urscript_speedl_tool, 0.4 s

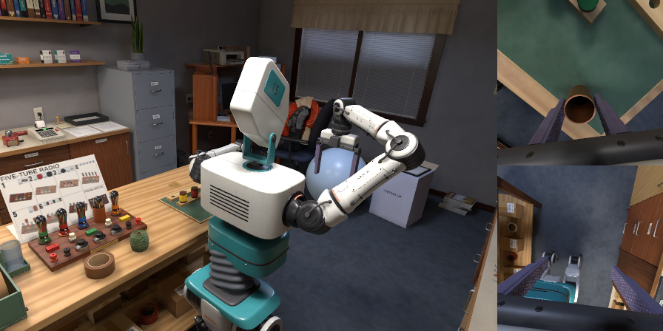R 342 478 1129, 0 100 0, 76 0 -65, 128. L -11 824 1687, 0 100 0, -19 0 98, 57. Base. Camera 884, 2 37 93, 100 -5 0

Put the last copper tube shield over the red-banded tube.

speedl(in_tool([0.000, 0.000, 0.000, 0.00, 0.00, 0.00]), a=5) # right
rq_move(0) # right
speedl(in_tool([0.000, 0.000, -0.006, 0.00, 0.00, 0.00]), a=5) # left
rq_move(161) # left
set_base([0.000, 0.000, 0.000])
